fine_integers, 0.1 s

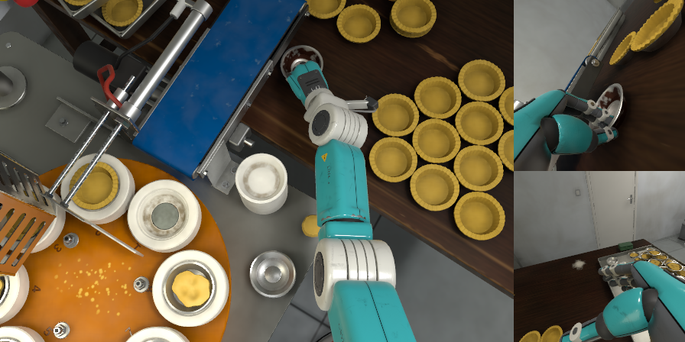R 395 -17 312, 55 67 -50, 76 -65 -3, 63, tips 10 -8 81, 14 69 82, 3 70 83, -8 70 80, -19 69 68. L 412 448 16, 24 30 -92, -57 -72 -38, 0, tips 10 -25 83, 16 -34 83, 4 -35 83, -7 -26 43, -14 -26 39. Camera 77 285 764, 21 20 -96, 52 -85 -6
39452,-1657,31203,-21808,-9885,-12425,6340,983,-764,8132,1394,6944,8210,259,6986,8272,-829,7008,8028,-1857,6866,6760,41187,44793,1647,-26106,9096,-1836,0,971,-2458,8295,1611,-3386,8273,447,-3472,8349,-673,-2613,4329,-1440,-2565,3880

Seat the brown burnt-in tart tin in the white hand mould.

39464,-1643,31197,-21798,-9881,-12439,6340,982,-761,8133,1394,6941,8211,259,6984,8273,-830,7005,8029,-1857,6864,6762,41174,44804,1634,-26106,9096,-1830,0,1122,-3613,7735,1411,-2839,8024,345,-3085,7988,-674,-2617,4223,-1385,-2564,3777
